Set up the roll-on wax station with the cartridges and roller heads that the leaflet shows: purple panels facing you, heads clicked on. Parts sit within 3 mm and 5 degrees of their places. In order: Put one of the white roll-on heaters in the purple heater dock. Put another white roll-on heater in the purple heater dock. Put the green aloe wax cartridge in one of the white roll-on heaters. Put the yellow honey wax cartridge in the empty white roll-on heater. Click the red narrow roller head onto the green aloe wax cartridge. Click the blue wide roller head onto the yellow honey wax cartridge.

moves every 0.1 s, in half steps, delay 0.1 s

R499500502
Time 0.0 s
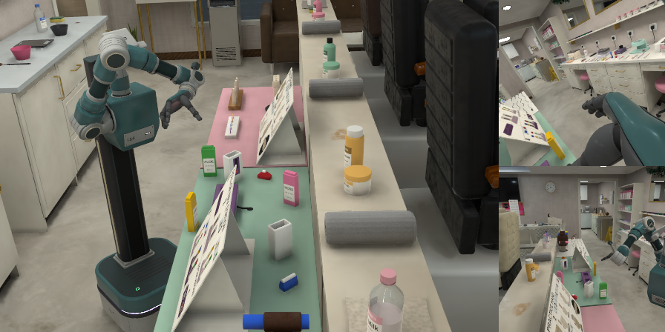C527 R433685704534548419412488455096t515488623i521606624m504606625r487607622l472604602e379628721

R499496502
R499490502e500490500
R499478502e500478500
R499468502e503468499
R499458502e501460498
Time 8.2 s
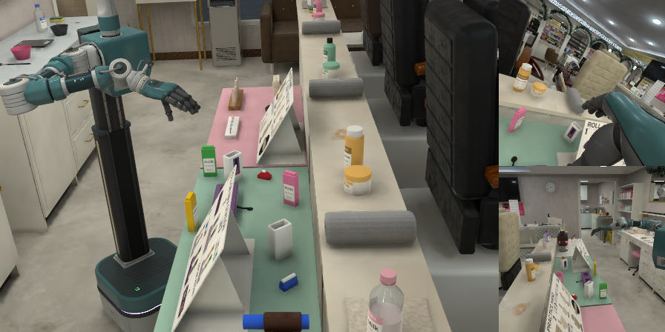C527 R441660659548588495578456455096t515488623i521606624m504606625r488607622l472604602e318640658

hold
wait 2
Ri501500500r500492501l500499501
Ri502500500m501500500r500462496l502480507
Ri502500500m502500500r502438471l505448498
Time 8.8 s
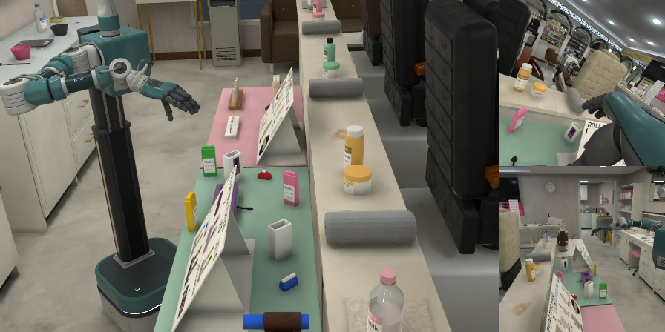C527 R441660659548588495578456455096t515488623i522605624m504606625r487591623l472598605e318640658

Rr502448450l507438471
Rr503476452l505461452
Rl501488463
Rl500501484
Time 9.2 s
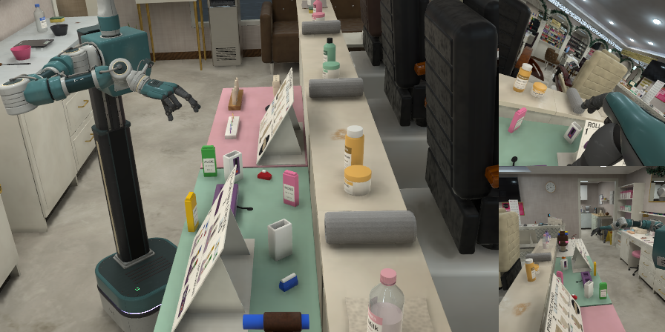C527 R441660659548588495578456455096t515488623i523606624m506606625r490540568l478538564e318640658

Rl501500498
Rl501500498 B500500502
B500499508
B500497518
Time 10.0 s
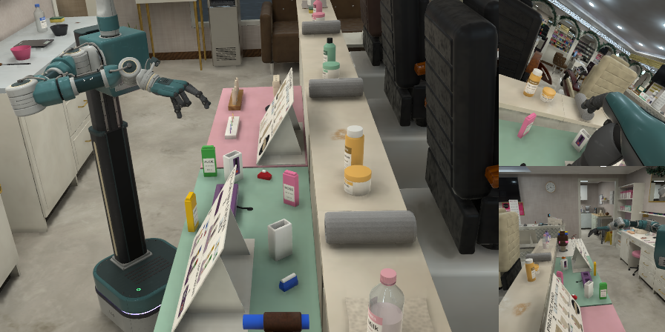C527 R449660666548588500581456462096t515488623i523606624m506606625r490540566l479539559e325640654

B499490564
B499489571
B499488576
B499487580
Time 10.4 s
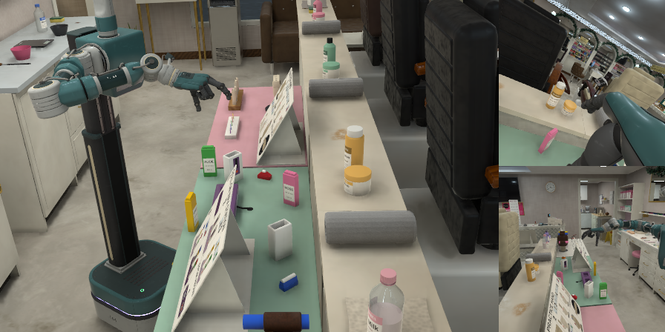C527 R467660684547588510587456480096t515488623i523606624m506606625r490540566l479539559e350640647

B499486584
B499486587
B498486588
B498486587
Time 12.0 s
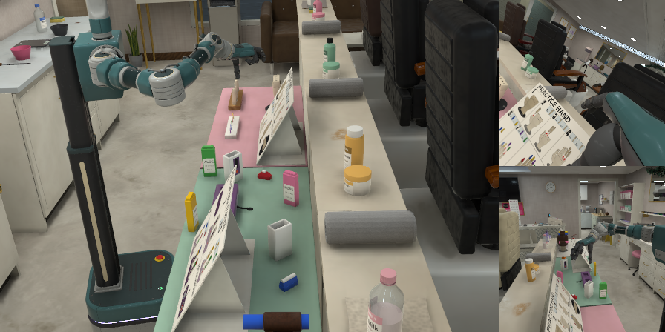C527 R492660769528588539578456544096t515488623i523606624m506606625r490540566l479539559e431640662

hold
hold
hold
R497500501i500498501
R496504495498496499500t500506501i500491501m500494500
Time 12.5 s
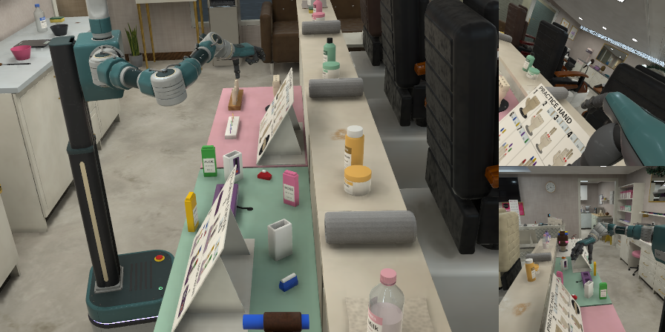C527 R492660769528588539578456544096t515488623i523606624m506606625r490540566l479539559e431640662

R492508489496492498500t500511501i500486501m500488500
R487514477494484495500t500512501i501488500m500488500
R482518466490476493500t500513500i501491500m500488500
R478520455489468492500t500505500i500496500m500495500
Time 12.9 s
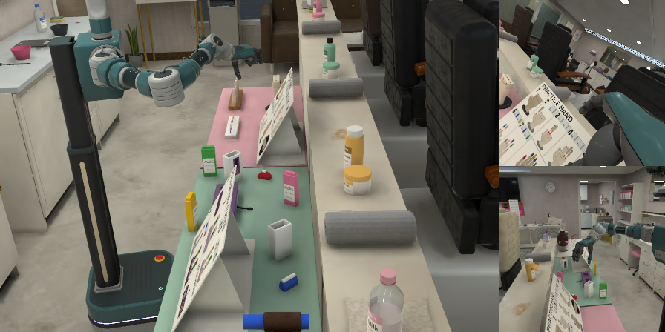C527 R491662766527588538574455550080t515498624i523592626m506596625r490540566l479539559e429640659

R477518450487464491500t500506500i500497500m500495500
R476520447487464491500t500505500m500498500r500500499
R474520446488464489500t500515500i500494500m500494500r500500498l500500499
R474520446488462489500t500503500i500499500m500498500r500500499l501500500
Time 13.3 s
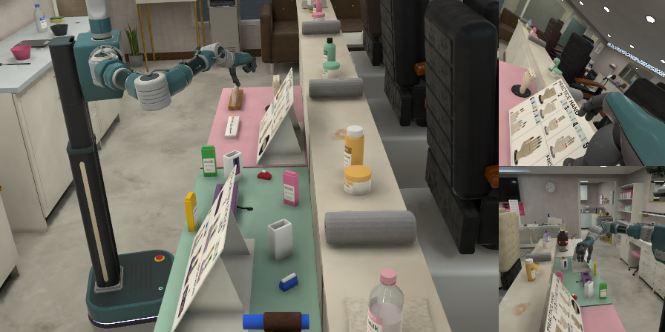C527 R486667755524590536555457571064t515508624i524586626m506588625r490540566l479539559e417640650

R474520446487462491500t500497500i500501500r500500501l500500501
R474520446487462491500t500493500r500500501l500500501
R474520446489462492500
R473522448489460492500
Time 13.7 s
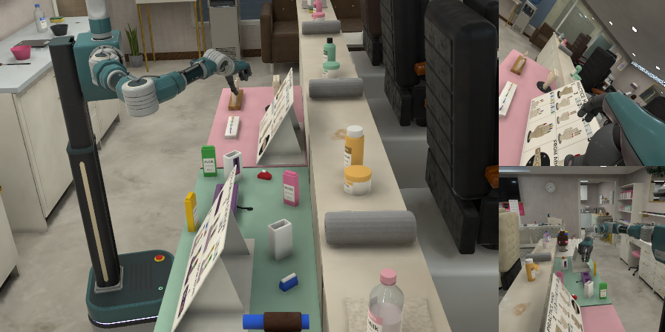C527 R482671743521592534532461586063t515508625i524586626m506586625r490540566l479539560e410643645

R476524451489460492500
R479532458489462492500
R481540463490462493500
R483550468490462493500
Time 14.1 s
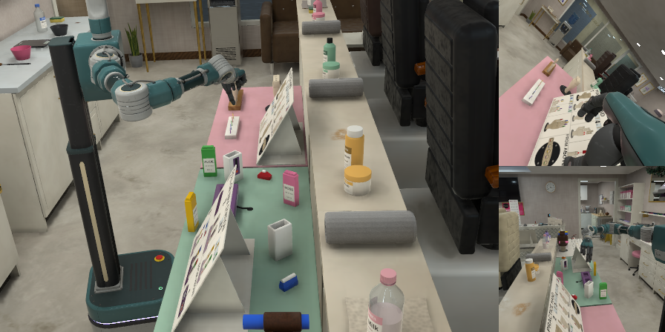C527 R477677733518593532506467594064t515508625i524586626m506586625r490540566l479539560e407645644

R487554473490460493500
R488556476489460492500e518506509
R489558478490462493500
R487558477490462493500
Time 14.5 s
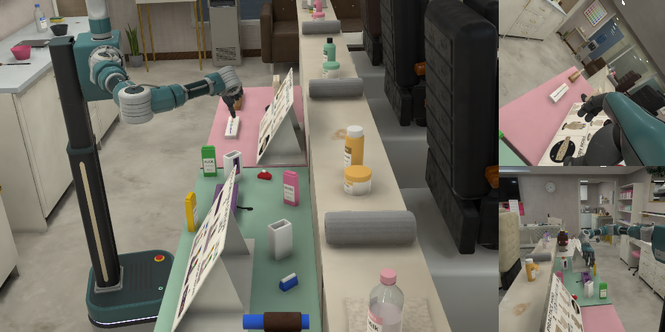C527 R475687728515594530482473594064t515508625i524586626m506586625r490540566l479539560e409647645

R487560477489462494500
R487556477490462493500
R487558477492462494500
R487558477491462495500
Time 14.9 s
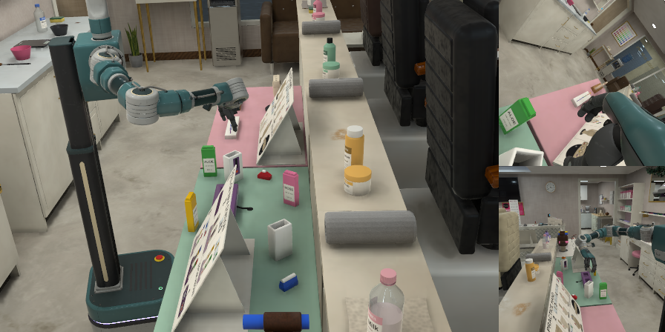C527 R473700722511595527453481586064t515508625i524586626m506586625r490540566l479539560e414650648

R491556479493466496500
R492548485495472497500
R492542489495480497500
R494528495496488498500e510502507
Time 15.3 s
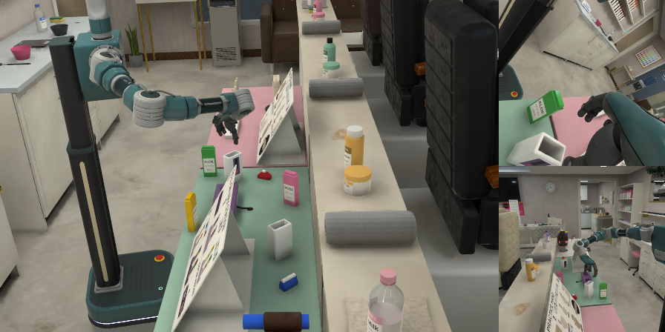C527 R471710718508596526436485575064t515508625i524586626m506586625r490540566l479539560e417653651

R496518500
hold
hold
R497498501
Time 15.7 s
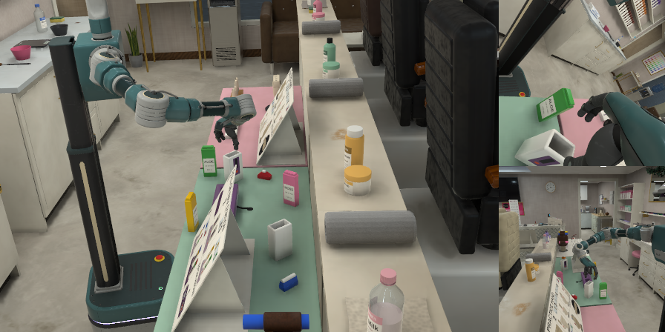C527 R471715717507597525432487572064t515508625i524586626m506586625r490540566l479539560e418653652

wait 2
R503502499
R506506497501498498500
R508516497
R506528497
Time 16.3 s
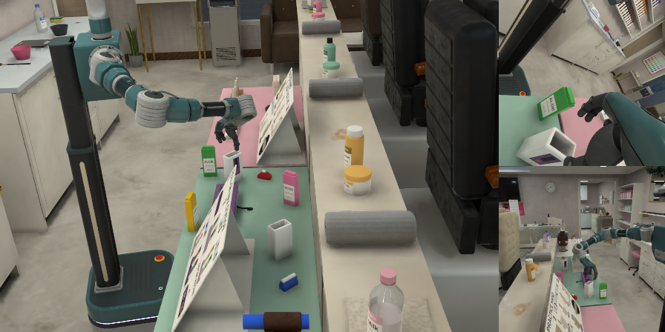C527 R471715717508597525432487572064t515508625i524586626m506586625r490540566l479539560e419654652

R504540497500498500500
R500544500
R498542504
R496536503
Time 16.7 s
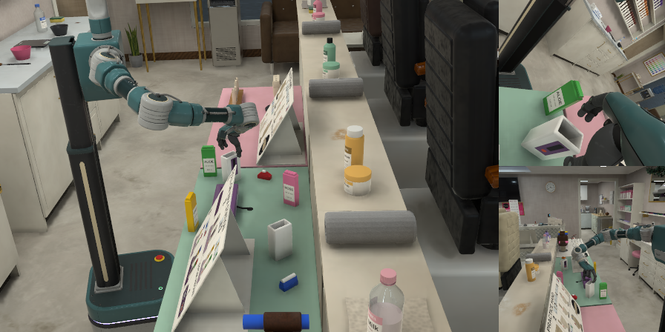C527 R473724716507596526430487571064t515508625i524586626m506586625r490540566l479539560e421657654

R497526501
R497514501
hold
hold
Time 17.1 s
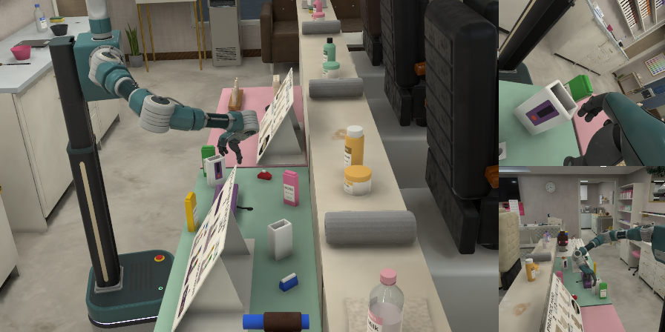C527 R473729716508596526430487571064t515508625i524586626m506586625r490540566l479539560e421659655

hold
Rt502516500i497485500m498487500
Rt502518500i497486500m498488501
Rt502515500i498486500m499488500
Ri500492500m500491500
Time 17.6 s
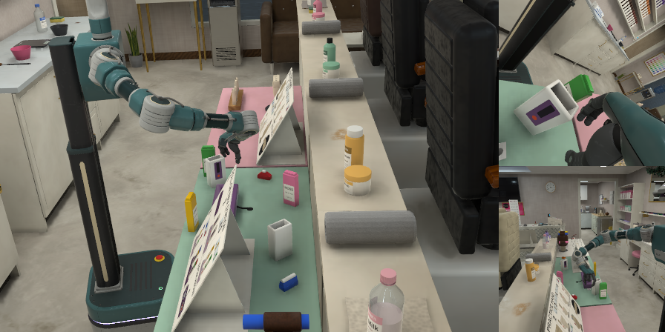C527 R473729716508596526431487571037t517522625i521574626m504575626r490540566l479539560e421659655

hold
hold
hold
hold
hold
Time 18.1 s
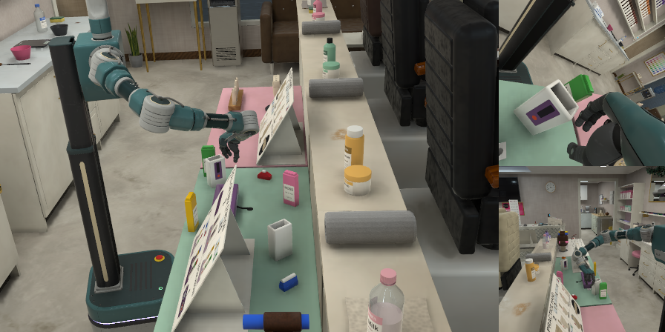C527 R473729716508596526431487571027t518526625i521567626m504568626r490540566l479539560e421659655

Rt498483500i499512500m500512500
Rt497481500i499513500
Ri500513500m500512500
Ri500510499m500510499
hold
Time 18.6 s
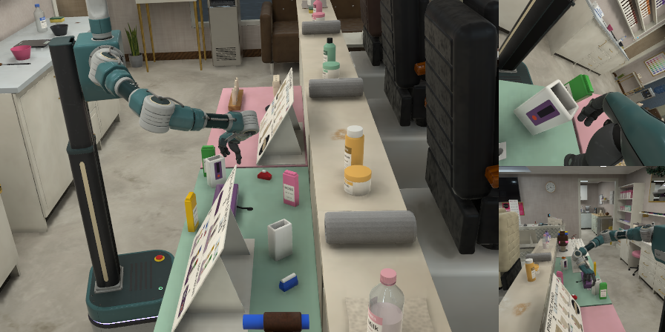C527 R473729716508596526431487571056t515509625i521580626m504580626r490540566l479539560e421659655

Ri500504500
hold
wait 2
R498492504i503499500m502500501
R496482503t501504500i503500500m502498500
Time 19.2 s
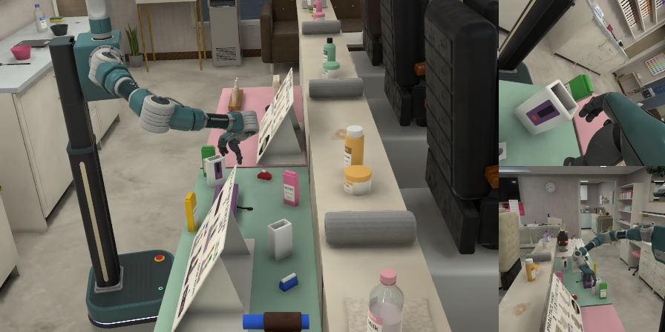C527 R473729716508596526431487571065t515507625i521587626m504587625r490540566l479539560e421659655

R496466500500502500500t500501500m502500500
R490456497500504500500t500504500i500499500m501497500l500500499
R476450494500508500500t500498500i500499500m500501500l501500500e473472474
R459454488500516500500
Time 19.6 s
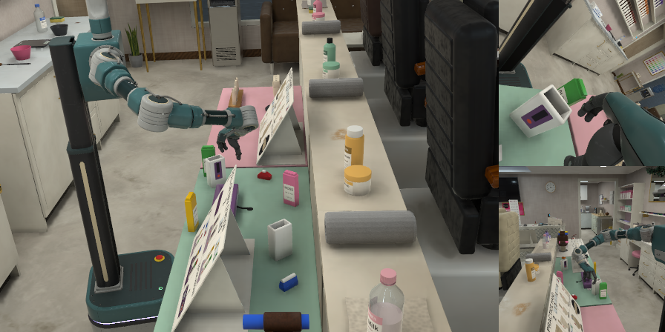C527 R472722716508596525432487572061t515510625i524586626m507585625r490540566l479539559e418655652

R445466480500522500500
R436480476500526500500
R443494479500522500500
R457502487500516500500
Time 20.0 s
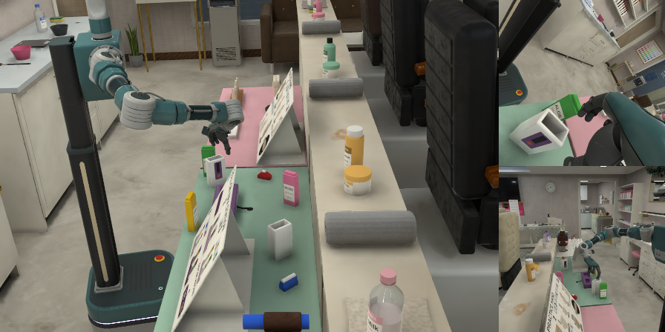C527 R463716712512596524442487580064t515507625i524586626m506586625r490540566l479539560e407651644

R476508494502510501500
R489508499
hold
hold
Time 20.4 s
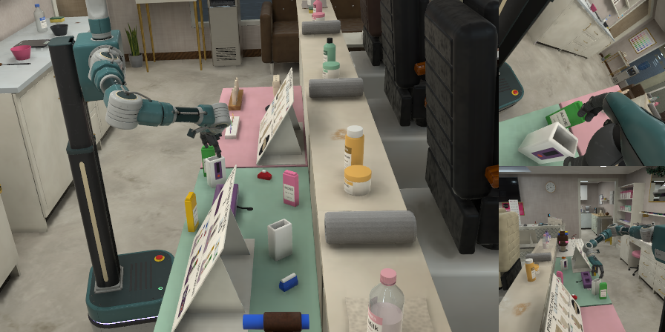C527 R457717710513596524449486585064t515507625i524586626m506587625r490540566l479539560e400649641

hold
R496506503
R496516503500498500500
R497530501
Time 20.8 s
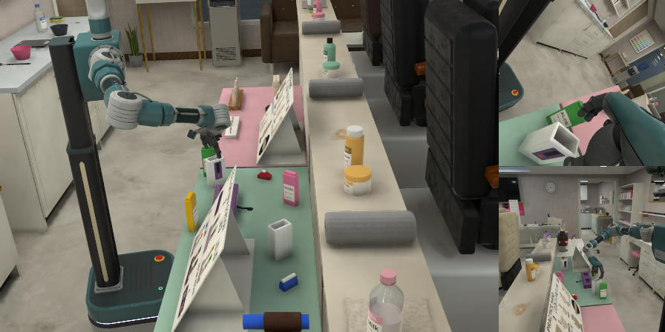C527 R457718710513596524449486585064t515507625i524586626m506587625r490540566l479539560e400649641

R497538501500498500500
R497542501
R496538503498498499500
R499526502
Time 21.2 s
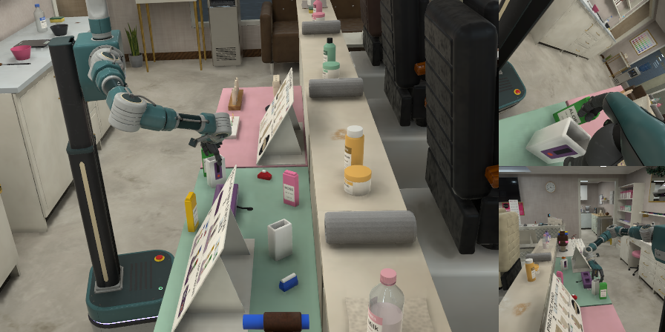C527 R457726710513596524448486584064t515507625i524586626m506587625r490540566l479539560e402651642

R499514502
hold
hold
hold
Rt502514500i497485500m498487501
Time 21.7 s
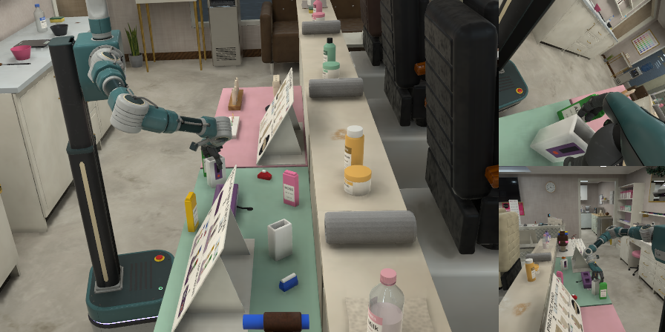C527 R457729710513596524447487584064t515507625i524586626m506587625r490540566l479539560e403653643

Rt503519500i498486500m498488501
Ri498486500m498487500
Ri500493499m499490499
Rt501506499i499491499
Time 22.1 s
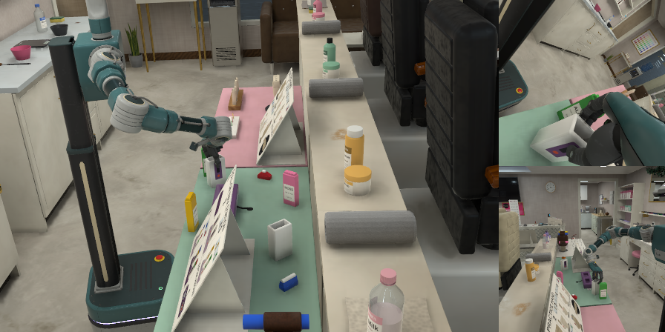C527 R457729710513596524447487584036t517522625i521572626m504573626r490540566l479539560e403653643

Rt501510498i499491499m501490498
R497500501t501515496m501491498
Rt501519495
Rt501522494
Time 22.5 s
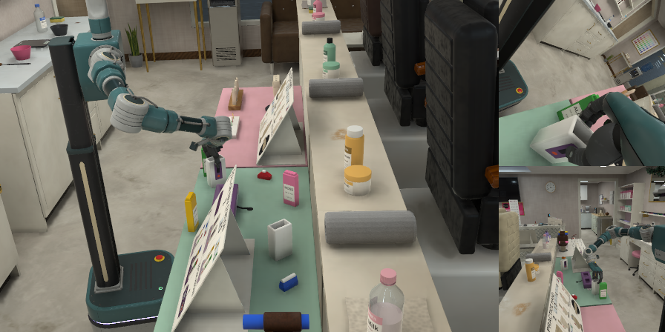C527 R457729710513596524447487584033t518521625i521570626m504569626r490540566l479539560e403653643

Rt500525493
hold
hold
R496490503500502500500
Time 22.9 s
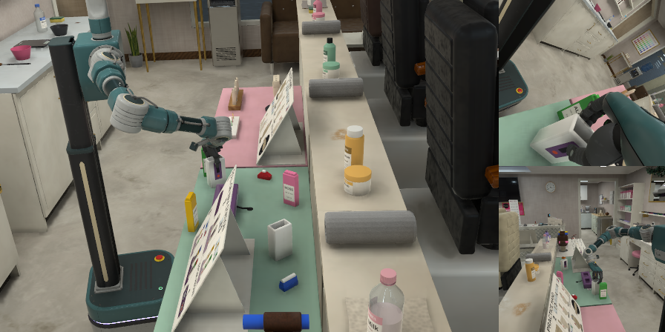C527 R457729710513596524447487584033t518524624i520572627m504571627r490540566l479539560e403653643

R497482501
R500466500499508502500
R498458499498516504500
R498450499497524505500
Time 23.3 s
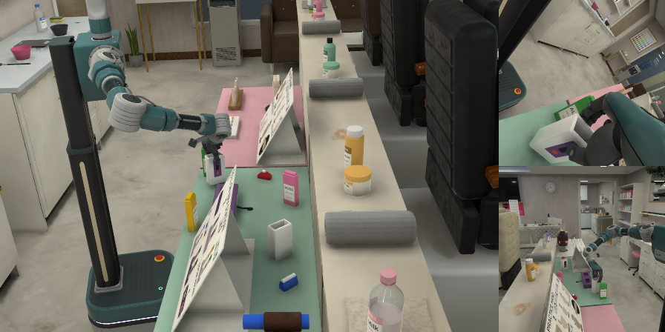C527 R457725710513597523451486586033t518524624i520572627m504571627r490540566l479539560e402652642

R499450497497532505500
R501452494496536507500
R500456491496538507500
R501464485497538505500
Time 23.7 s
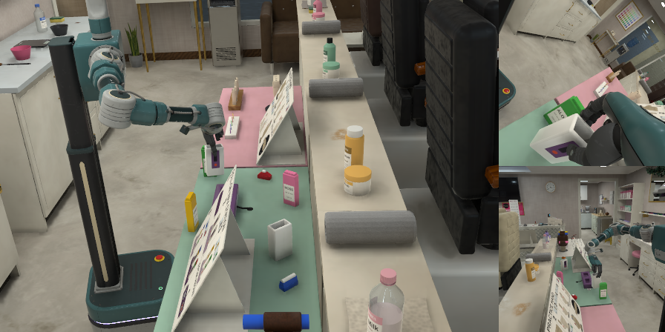C527 R457715708513598518472487595033t518524624i520572627m504571627r490540566l479539560e396647639

R501474476497540505500
R503486468497540505500
R503492463497540505500
R505496460496538503500
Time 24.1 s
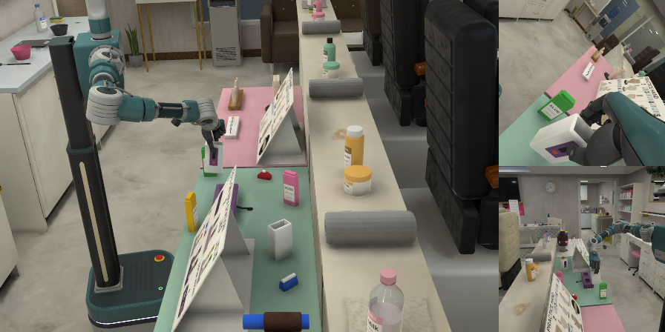C527 R458711701513598512503488599033t518524624i520572627m504571627r490540566l479539560e386642637

R504498457496538503500
R504498457496540503500
R506498458496540503500e464488495
R505498460495540502500e468492497
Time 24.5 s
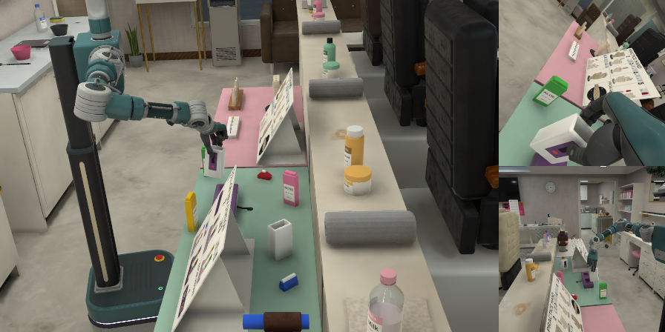C527 R460711693514599507527490596033t518524624i520572627m504571627r490540566l479539560e380640636

R505498460496540500500
R504498457496540500500
R504498457496538500500
R506498458496538498500
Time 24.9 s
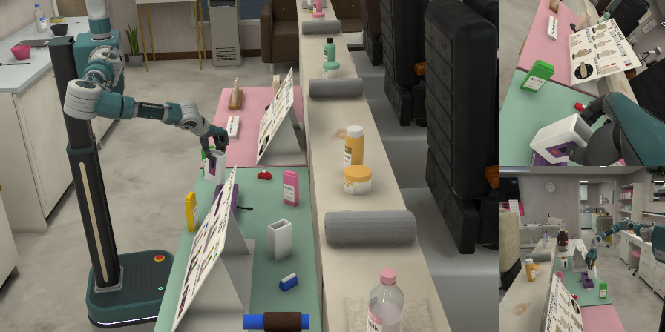C527 R461711683513599499555493583033t518524624i520572627m504571627r490540566l479539560e372636635

R506498458496540498500
R505498460496540498500
R505496460495540497500
R505496460496540495500
